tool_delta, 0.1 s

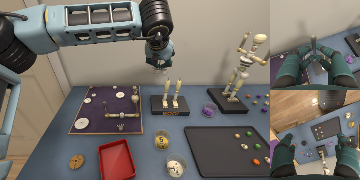R 375 104 127, 0 100 0, -94 0 34, 112, tips 19 -66 131, 19 66 131, -19 66 131, -19 -66 131. L 95 209 452, 24 73 64, 94 0 -35, 0, tips 19 7 130, 19 -6 130, -19 -8 131, -19 8 131. Base. Head 20 37. Camera 402, 0 61 79, 100 0 0

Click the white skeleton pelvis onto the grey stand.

R500500500500500500500i500500500m500500500r500500500 L504548477515501484500t500498499i500503499m500505498r500495498 B500500500
